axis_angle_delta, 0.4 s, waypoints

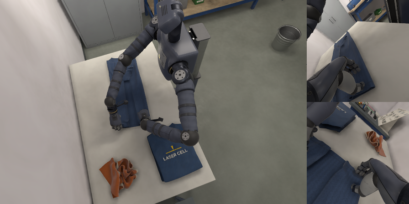R 517 226 823, 0 -7 -100, 7 100 -7, 34, tips 15 23 124, 21 71 125, 4 73 125, -13 71 121, -28 73 109. L 319 243 836, 0 -7 -100, 6 100 -7, 34, tips 15 -23 124, 21 -72 125, 4 -73 125, -13 -71 122, -28 -74 109. Base. Camera 362 736 2113, -9 -42 -90, -96 28 -4

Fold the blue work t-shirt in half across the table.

right position: 0.0 -0.4 -0.1; gripper: 0.4; thumb: 0.2 2.5 -0.7; index: 0.0 -1.4 -0.3; middle: 0.0 -0.7 -0.2; ring: 0.0 -0.5 0.0; little: 0.1 -0.5 0.0
left position: 0.0 -0.3 0.0; gripper: 2.7; thumb: 0.0 -0.3 0.0; index: 0.0 0.4 0.0; middle: 0.0 0.4 0.0; ring: 0.0 0.5 0.0; little: 0.0 0.5 0.0
base: 0.0 0.0 0.0
